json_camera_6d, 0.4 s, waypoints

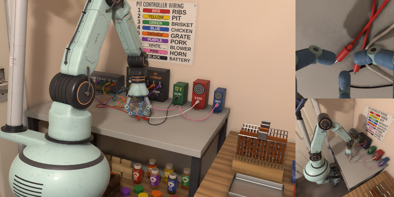R -39 76 1439, 2 99 16, 93 -8 36, 27, tips 0 -22 133, 19 11 133, -19 11 133. Base. Camera 529, 4 -95 -30
{"arm": {"position": [-0.039, 0.076, 1.439], "rotation": [-0.366, -0.140, 0.920, 0.931, -0.075, 0.358], "gripper": 0.027, "thumb": [0.000, -0.022, 0.133], "index": [0.019, 0.011, 0.133], "middle": [-0.019, 0.011, 0.133]}, "base": [0.000, 0.000, 0.000]}

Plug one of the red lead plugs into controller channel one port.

{"arm": {"position": [-0.042, 0.087, 1.441], "rotation": [-0.366, -0.139, 0.920, 0.931, -0.075, 0.358], "gripper": 0.029, "thumb": [0.000, -0.023, 0.133], "index": [0.020, 0.012, 0.133], "middle": [-0.020, 0.012, 0.133]}, "base": [0.000, 0.000, 0.000]}
